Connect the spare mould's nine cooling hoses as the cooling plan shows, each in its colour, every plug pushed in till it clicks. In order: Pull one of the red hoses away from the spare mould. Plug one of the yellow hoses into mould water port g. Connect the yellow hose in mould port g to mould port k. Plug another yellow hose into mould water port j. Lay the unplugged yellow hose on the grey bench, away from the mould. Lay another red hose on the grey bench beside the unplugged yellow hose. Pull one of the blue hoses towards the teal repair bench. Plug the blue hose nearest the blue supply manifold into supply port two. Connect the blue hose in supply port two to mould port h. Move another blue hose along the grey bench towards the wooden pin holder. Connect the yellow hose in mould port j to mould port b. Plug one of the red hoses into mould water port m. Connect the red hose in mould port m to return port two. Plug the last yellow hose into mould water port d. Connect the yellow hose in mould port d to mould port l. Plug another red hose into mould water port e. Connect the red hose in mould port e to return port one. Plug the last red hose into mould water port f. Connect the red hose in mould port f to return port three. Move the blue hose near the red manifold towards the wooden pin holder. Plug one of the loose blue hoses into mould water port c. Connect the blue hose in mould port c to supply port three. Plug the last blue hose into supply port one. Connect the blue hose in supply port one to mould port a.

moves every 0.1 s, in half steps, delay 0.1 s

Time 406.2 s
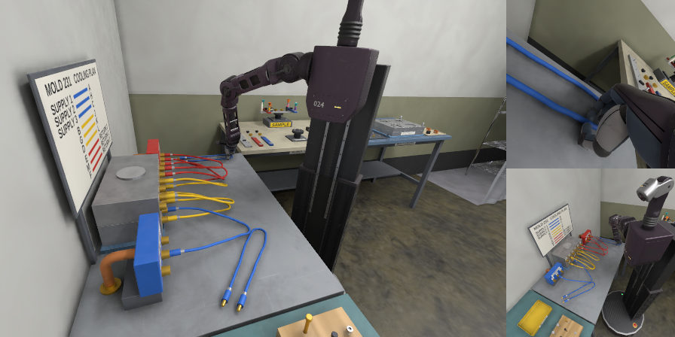C526 R472644569497600499483500599002t515526591i516543592m505536560r492534553l482533548e480538524

R506456498r500500498l500500498
R514444498500502496500t500512494i502489492m500500497r500500498l500500498
R525432498501504491500r500500498
R536424498502506488500m500500497r500500498l500500498
R540422498502506488500r500500498
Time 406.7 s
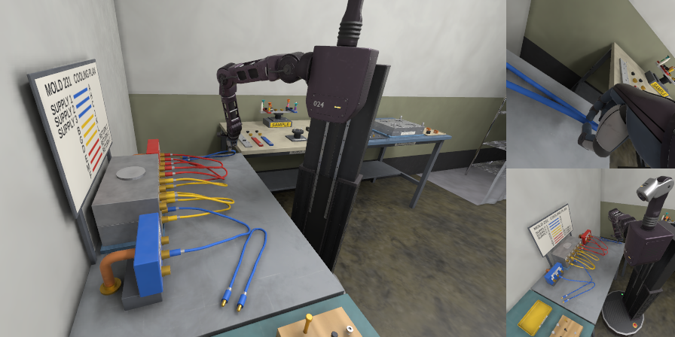C526 R476630569500600500485500599001t515526591i516542592m506536555r492534550l482533545e477525525

R543422499502506488500m500501498l500501498
R543422499501506487500r500501498
R541424500501506487500m500501499
R534438499500506489500l500501499
R525454498501504493500r499501499e504458498
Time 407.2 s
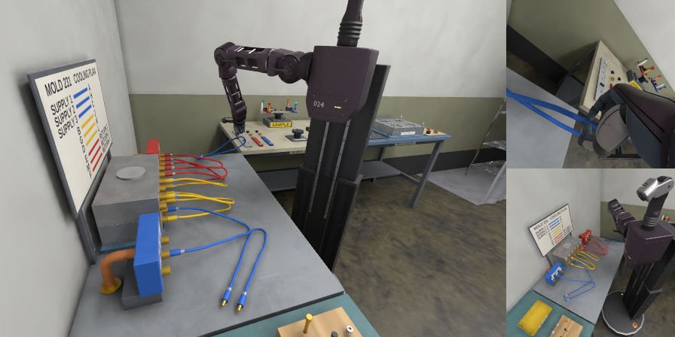C526 R487610570511599501490500600002t515526591i516542592m506538553r492535547l482534543e474506524

R513474499
R506490498r499501500
R504498498499500498500r500501500
hold
hold
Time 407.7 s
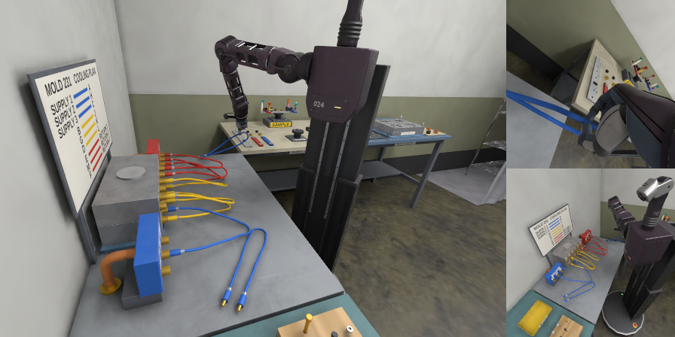C526 R489605570514599501491500600002t515526591i516542592m506538553r491536547l482535543e475500524

R511496474500510500500
R523492447499520498500
R533488423501528497500
R539488406501534497500
R541492396500540496500
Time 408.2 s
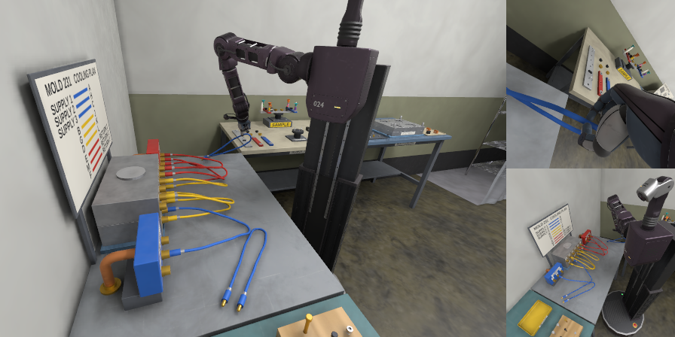C526 R494604558515599499507500600002t515526591i516542592m506538553r492536547l482535543e474497522

R540496394498542496500
R534502395499542498500
R530510394499542498500
R527516393497542499500
R524520392497542499500
